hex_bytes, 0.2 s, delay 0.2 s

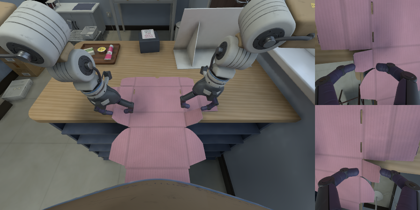R 138 401 268, -18 98 0, 98 18 0, 46, tips 0 -27 130, 0 36 134. L -139 400 247, 17 98 11, 98 -17 -1, 45, tips 0 27 130, 0 -35 134. Base. Head 0 54. Camera 1309, 0 82 58, 100 0 0

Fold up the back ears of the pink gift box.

80D84B7798A67FF803C8E8008008008007D37F18127B077B763803800C9A8008008008008267EB800800800800800
